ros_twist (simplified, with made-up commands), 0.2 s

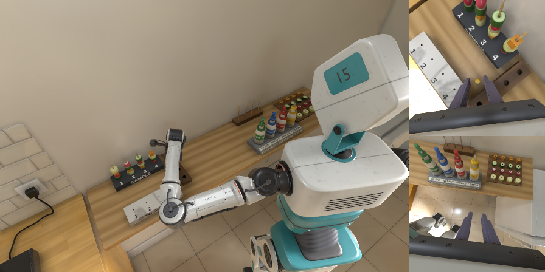R 348 -236 188, 34 15 -93, 41 -91 0, 27. L 306 587 17, 3 26 -97, 100 -9 1, 40. Base. Camera -364 464 921, 70 -6 -71, -13 -99 -4

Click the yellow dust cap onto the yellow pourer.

right_twist: {linear: {x: 0.000, y: 0.000, z: 0.000}, angular: {x: 0.00, y: 0.00, z: 0.00}}
right_gripper: {position: 0.027}
left_twist: {linear: {x: 0.003, y: -0.004, z: -0.072}, angular: {x: 0.00, y: 0.00, z: 0.00}}
left_gripper: {position: 0.034}
cmd_vel: {linear: {x: 0.000, y: 0.000}, angular: {z: 0.00}}
